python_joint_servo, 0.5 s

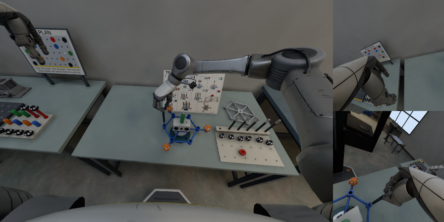R joints 84 40 -90 86 -52 55 110, 531 29 1031, 1 -2 -100, -45 89 -2, 3, tips 17 44 134, 25 62 134, 7 64 133, -11 43 72. L joints 89 104 -60 135 84 -91 81, 503 418 1312, 0 0 -100, -87 -49 0, 35, tips 13 -16 134, 16 -87 136, 7 -47 80, -11 -43 71. Torso joints 792. Base. Camera 133 4 1486, 64 2 -77, 3 -100 0
right.servo_j([1.475, 0.697, -1.564, 1.509, -0.905, 0.963, 1.916])
right.gripper.move(0.003)
right.move_thumb(0.017, 0.044, 0.134)
right.move_index(0.025, 0.062, 0.134)
right.move_middle(0.007, 0.064, 0.133)
right.move_ring(-0.011, 0.043, 0.072)
left.servo_j([1.549, 1.810, -1.049, 2.351, 1.474, -1.591, 1.420])
left.gripper.move(0.035)
left.move_thumb(0.013, -0.016, 0.134)
left.move_index(0.016, -0.087, 0.136)
left.move_middle(0.007, -0.047, 0.080)
left.move_ring(-0.011, -0.043, 0.071)
torso.move(0.792)
base.move(0.000, 0.000, 0.000)

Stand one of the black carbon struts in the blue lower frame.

right.servo_j([1.468, 0.697, -1.565, 1.508, -0.909, 0.958, 1.911])
right.gripper.move(0.000)
right.move_thumb(0.019, 0.053, 0.131)
right.move_index(0.024, 0.058, 0.133)
right.move_middle(0.007, 0.060, 0.131)
right.move_ring(-0.011, 0.043, 0.071)
left.servo_j([1.548, 1.811, -1.050, 2.350, 1.474, -1.589, 1.419])
left.move_thumb(0.013, -0.015, 0.134)
left.move_ring(-0.011, -0.044, 0.071)
